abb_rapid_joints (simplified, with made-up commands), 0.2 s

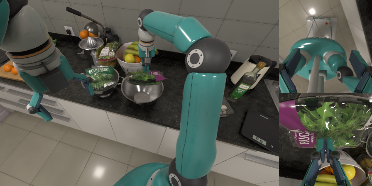R joints 17 18 75 -21 80 26, 468 -432 1087, 1 -2 -100, 65 76 -1, 2. L joints -51 32 56 -13 108 49, 367 -56 1247, 0 0 -100, 0 -100 0, 96. Torso joints 537. Camera 117 -53 1510, 47 -44 -77, -69 -72 0
T_ROB_R: MoveAbsJ [17.2,18.0,75.3,-20.5,80.0,26.0], v10, fine, tool0;
T_ROB_R: g_MoveTo 2.3;
T_ROB_L: MoveAbsJ [-51.3,32.0,55.8,-12.9,107.6,49.0], v10, fine, tool0;
T_ROB_L: g_MoveTo 96.0;
Set_torso [537.1];

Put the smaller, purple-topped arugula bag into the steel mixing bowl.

T_ROB_R: MoveAbsJ [17.5,19.7,82.0,-20.2,72.9,28.4], v300, fine, tool0;
T_ROB_R: g_MoveTo 3.2;
T_ROB_L: MoveAbsJ [-51.4,32.0,55.8,-12.8,107.6,49.1], v10, fine, tool0;
